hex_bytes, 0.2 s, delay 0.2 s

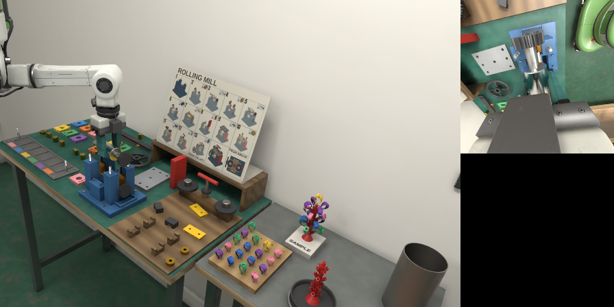R -319 561 1024, 0 100 0, -61 0 -79, 42. Base. Camera 741, 6 46 89, 99 -12 0

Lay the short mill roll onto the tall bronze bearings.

7FF7F88857F77F781DA80800800800
